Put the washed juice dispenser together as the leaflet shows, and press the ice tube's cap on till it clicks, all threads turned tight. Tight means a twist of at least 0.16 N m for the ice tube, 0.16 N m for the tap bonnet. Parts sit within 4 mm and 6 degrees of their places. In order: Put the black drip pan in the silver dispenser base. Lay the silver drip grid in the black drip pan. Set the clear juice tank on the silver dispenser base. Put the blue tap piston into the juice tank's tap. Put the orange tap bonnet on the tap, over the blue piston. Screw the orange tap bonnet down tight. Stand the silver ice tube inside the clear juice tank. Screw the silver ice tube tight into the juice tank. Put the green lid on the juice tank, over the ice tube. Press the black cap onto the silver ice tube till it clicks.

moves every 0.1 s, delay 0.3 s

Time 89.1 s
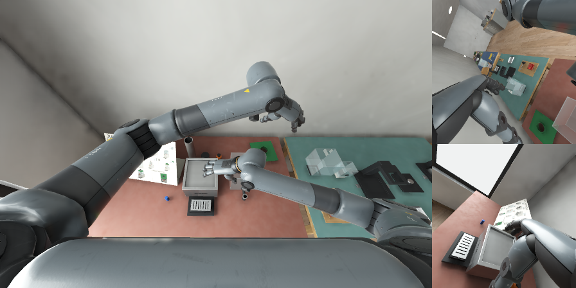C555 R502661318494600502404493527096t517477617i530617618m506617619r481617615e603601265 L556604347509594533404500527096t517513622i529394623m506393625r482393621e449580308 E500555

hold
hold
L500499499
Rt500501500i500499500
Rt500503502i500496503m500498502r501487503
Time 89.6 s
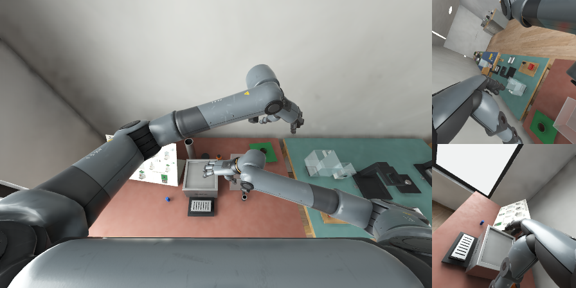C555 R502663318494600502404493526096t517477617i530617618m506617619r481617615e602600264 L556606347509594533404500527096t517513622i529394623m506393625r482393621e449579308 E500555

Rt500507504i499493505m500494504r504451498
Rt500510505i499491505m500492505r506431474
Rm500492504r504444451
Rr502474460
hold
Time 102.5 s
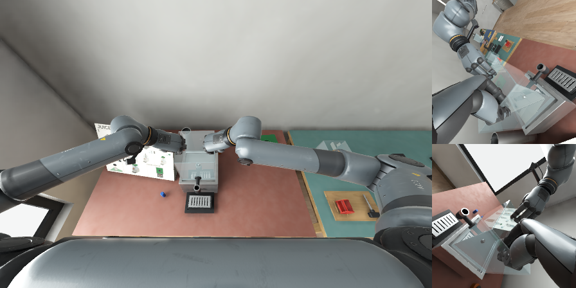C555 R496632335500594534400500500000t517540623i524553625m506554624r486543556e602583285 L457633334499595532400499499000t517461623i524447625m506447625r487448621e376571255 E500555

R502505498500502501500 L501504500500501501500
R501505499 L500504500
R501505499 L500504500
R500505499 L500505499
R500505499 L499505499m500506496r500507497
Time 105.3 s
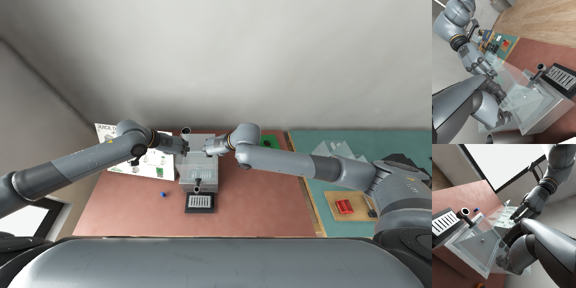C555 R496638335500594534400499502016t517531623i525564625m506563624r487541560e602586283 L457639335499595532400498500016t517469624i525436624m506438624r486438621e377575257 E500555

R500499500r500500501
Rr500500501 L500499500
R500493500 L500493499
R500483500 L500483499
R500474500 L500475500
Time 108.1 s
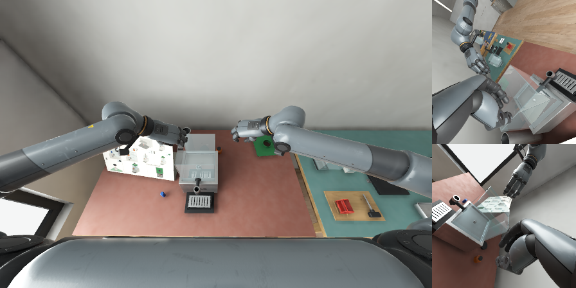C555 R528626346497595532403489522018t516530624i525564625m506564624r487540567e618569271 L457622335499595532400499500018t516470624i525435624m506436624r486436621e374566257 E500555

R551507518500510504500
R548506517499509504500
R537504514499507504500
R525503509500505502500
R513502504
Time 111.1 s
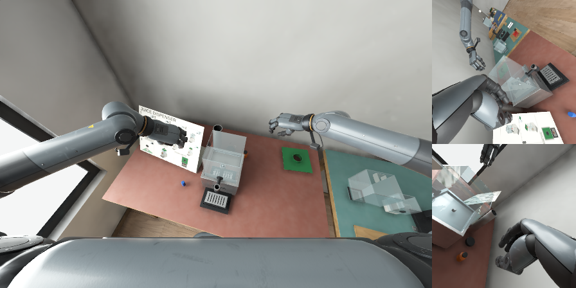C555 R566631361493594532414478546018t516530624i525564625m506564624r487540567e624557260 L457622335499595532400499500018t516471624i525435625m506436624r486436621e374566257 E500555

Lt501523496i502481496m500474497r500509463
Li501490497r500501479
Lr500501492
Lr500500495
Lr500499496
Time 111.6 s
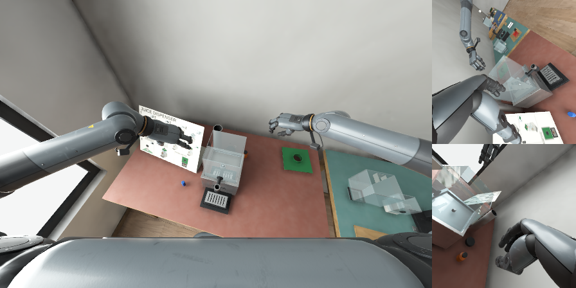C555 R566631361493594532414478546018t516530624i525564625m506564624r487540567e624557260 L458622335499595532400499500096t517509623i529397624m506396625r487460574e375566257 E500555

Lt500497501i500501500m500501500
L500510499500501500500t500489501i499506501m500507500
L499525498500503500500t500483501i499511501m500512500
L497540496500505500500t500489500i499514500m500512500
R500500500 L495553495500507500500t499490500i499512500m500512500
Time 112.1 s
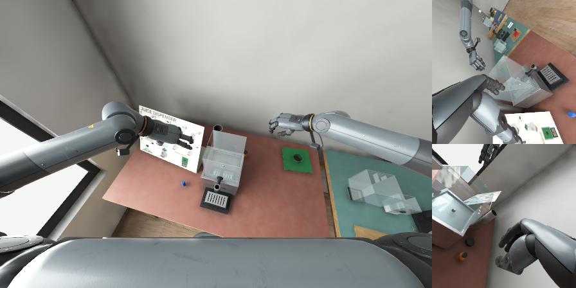C555 R566631361493594532414478546018t516530624i525564625m506564624r487540567e624557260 L458622335499595532400499501096t517511623i529395624m506394624r487460567e375566257 E500555

L494559495500507499500t499489500i499512500m500512500
L494561494499507499500t500486500i499513500m500512500
L495560494500507500500t500488500i499512500m500512500
L495561493500507500500t500496500i500502500
L495560494500507500500t500495500i500503500m500503500r500500499
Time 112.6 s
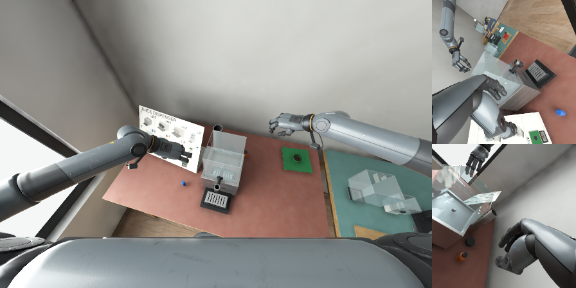C555 R566631361493594532414478546018t516530624i525564625m506564624r487540567e624557260 L456648332503595531401500512059t516490624i527415625m506414624r487460567e377576256 E500555

L496557495500506500500t500501500i500503500m500502500r500501500
L497548497500504500500t500501500i500501500r500500501
L498536498500502500500t501489498i500506499m500507498r500500499
L499521499500501501500t500498500i500502500m500502500r500499500
L499508499t500495499i500503500m500502500
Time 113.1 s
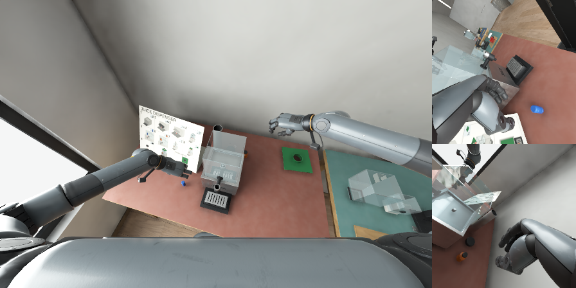C555 R566631361493594532414478546018t516530624i525564625m506564624r487540567e624557260 L453681329508595530403501524041t517482624i526425625m506423624r487460566e385591257 E500555

Lt500504501i500499501m500499501r500500501
hold
hold
hold
hold
L500499501
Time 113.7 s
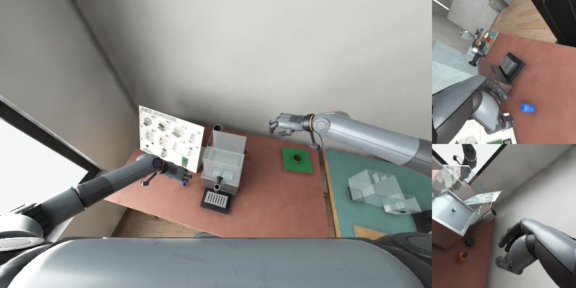C555 R566631361493594532414478546018t516530624i525564625m506564624r487540567e624557260 L453689329508595530403500525036t517479624i526427625m506427624r487460567e389596259 E500555

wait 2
L500502499t500498500i500502500
L499509495
L498517492t500492498i500505499m500503499r500500499
L498520492t500497500i500503500m500502500r500501500
L498521494t500497500i500503500r500500499
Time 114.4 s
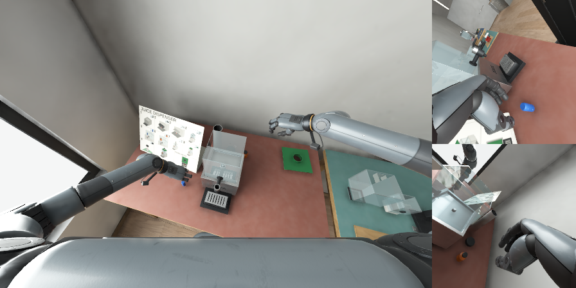C555 R566631361493594532414478546018t516530624i525564625m506564624r487540567e624557260 L453689329508595530403500525036t517479624i526427625m506427624r487460567e389596259 E500555

L499519497t500491498i500506499m500504499r500500498
L500515499t499500500i500501500m500501500r500499500
L500508500t500503500i500498500m500501500r500500501
Lt500506501m500500501
hold
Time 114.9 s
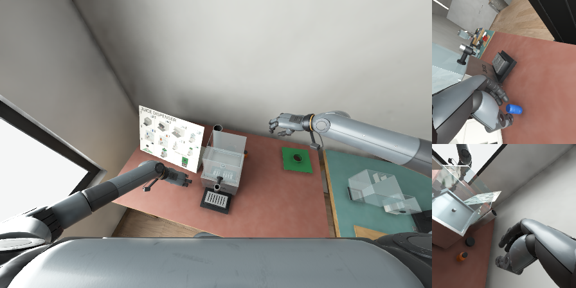C555 R566631361493594532414478546018t516530624i525564625m506564624r487540567e624557260 L452699326508595530403500525024t517472623i525433625m506429624r487460566e393600258 E500555

hold
hold
Lt500498500i500503500m500503500
Lt500495500i500505500m500505500
Lm500505500
Lt500496500i500505500m500505500
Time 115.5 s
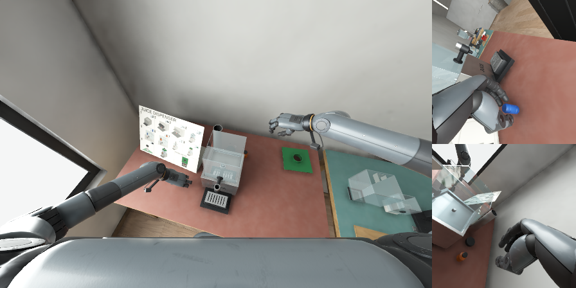C555 R566631361493594532414478546018t516530624i525564625m506564624r487540567e624557260 L452701325508595530403500525028t517476623i526431625m506431625r487460567e394601258 E500555

Lt500497500i500505500m500505500
Lt500497500i500505500m500505500
Lt500501500i500500499m500505500
Li500499500m500505500
Lt500501500m500505500
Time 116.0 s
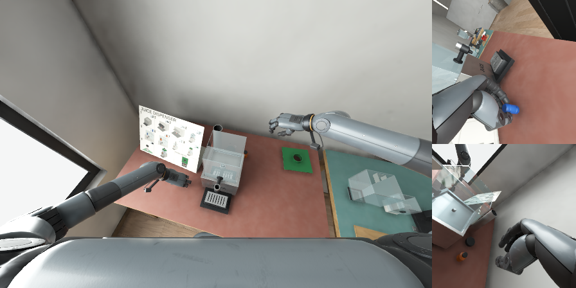C555 R566631361493594532414478546018t516530624i525564625m506564624r487540567e624557260 L452701325508595530403500525017t517471623i525437625m506437625r487460567e394601258 E500555

Lm500506500
Lt500496499i500502499m500501499
Lt501492498i500503499m500501498r500500498
Lt501493498m500500498r500500497
Lt500494499i500502500m500502499r500500497
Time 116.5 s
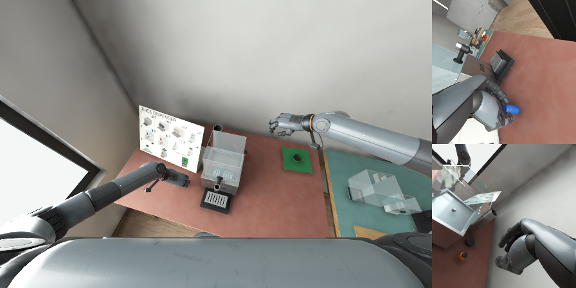C555 R566631361493594532414478546018t516530624i525564625m506564624r487540567e624557260 L452701325508595530403500525015t517472624i525437625m506445625r487460567e394601258 E500555

Lt500494499i500504499m500504499r500500497
Lt500494499r500500497
Lr500500497
L500498500r500500497
L500486500
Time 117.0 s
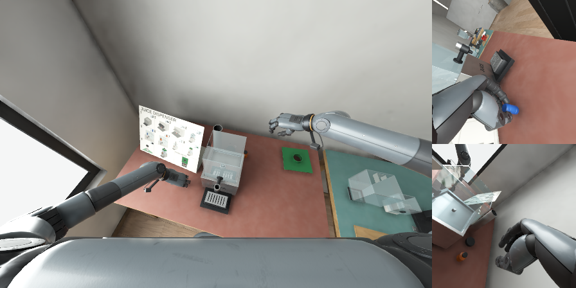C555 R566631361493594532414478546018t516530624i525564625m506564624r487540567e624557260 L452701325508595530403500525012t517469623i525438625m506444625r487460563e394601258 E500555

L502473499r500499498
L509465496500502500500
L518461492499505499500e486483501
L529460489499507500500t501493498r500499499
L537461486499509500500t501491498i500505499m500504498
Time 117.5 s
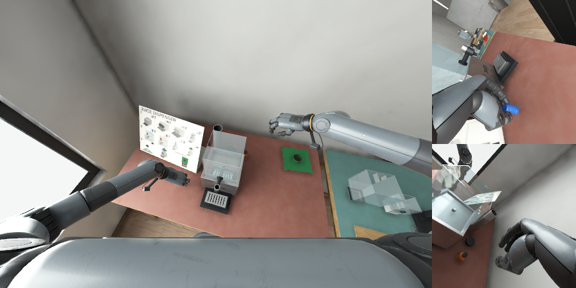C555 R566631360493594532414478546018t516530624i525564625m506564624r487540567e624557260 L452695325508595530403500525012t517470623i525438625m506445625r487459559e391598257 E500555

L540461485499509500500t501493498i500504499r500499499
L540461485499509500500t501492498i500505499r500499499
L539462485499509500500t500494499i500504499m500503499
L539462484499509500500
L539462485499509500500
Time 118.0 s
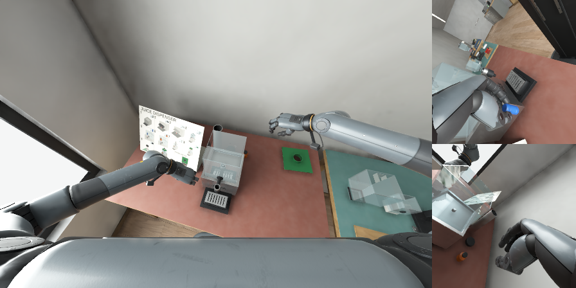C555 R566631361493594532414478546018t516530624i525564625m506564624r487540567e624557260 L469674319511596527407500538011t517469623i525438625m506445625r487458557e387592259 E500555

L538463485499509500500m500503498
L536470486499509500500
L532481488499508500500
L520499493499505500500
L507514497
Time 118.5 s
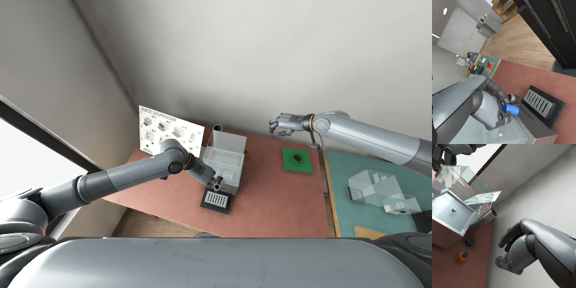C555 R566631361493594532414478546018t516530624i525564625m506564624r487540567e624557260 L488654312515596524414500552011t517470624i525438625m506444625r486457557e391593268 E500555

L500512499
hold
L499500500
hold
R500500500 L501501500
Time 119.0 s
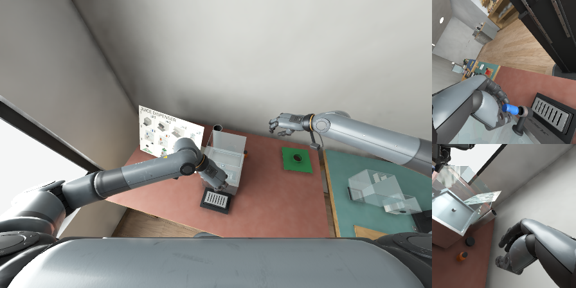C555 R566631361493594532414478546018t516530624i525564625m506564624r487540567e624557260 L499652308517596521420501560011t517470624i525438625m506444624r486457557e397596273 E500555

L500502500498500501500
R500500500 L499504500497500502500
L499504500498500502500
L499504500
L500503500
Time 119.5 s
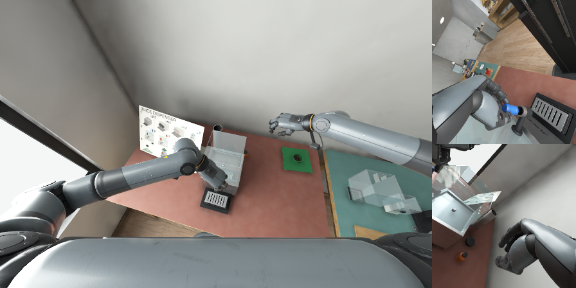C555 R566631361493594532414478546018t516530624i525564625m506564624r487540567e624557260 L499652308516597520420501560011t517470624i525438625m506444624r486457557e397596273 E500555

L500503500
L500503500
L500504500
L499504500
L499505500
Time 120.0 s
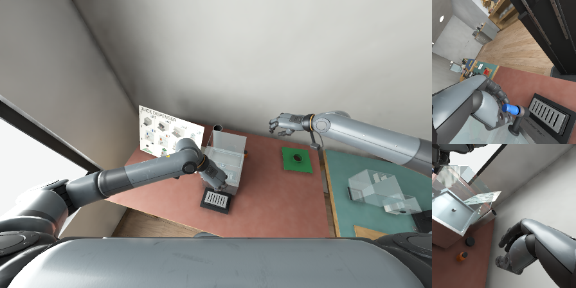C555 R566631361493594532414478546018t516530624i525564625m506564624r487540567e624557260 L499654308515597518420501560011t517470624i525438625m506444624r486457557e398597274 E500555

L500506499
L500506499
L500505500
R499500500 L500505500
L500505500
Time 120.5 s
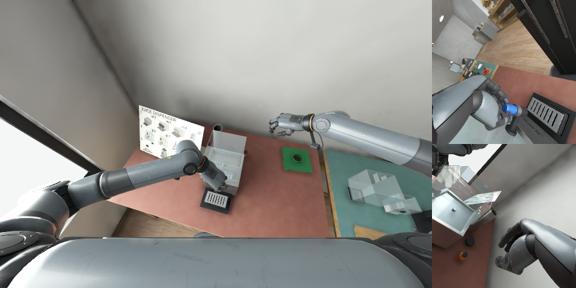C555 R566631361493594532414478546018t516530624i525564625m506564624r487540567e624557260 L499657307515597518420501560011t517470624i525438625m506445624r486457557e398597273 E500555

L500505500t501493498m500502499
L500505500
L499504500
L499503500
L500503500
